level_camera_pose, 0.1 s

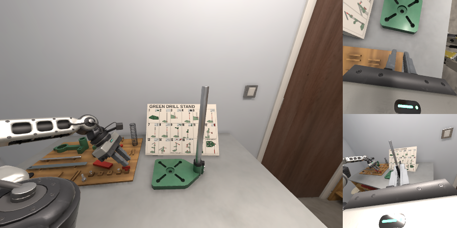R 380 82 68, -46 3 89, 89 0 46, 4. L -191 350 385, 56 83 5, 1 5 -100, 20. Base. Head 43 20. Camera 449, 0 34 94, 100 0 0
R595520267454503589589500546004 L452588346556583505501505400020 B500500500 E500500

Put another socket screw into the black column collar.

R595520267454503589589500546000 L439589347556583502497504400020 E499500
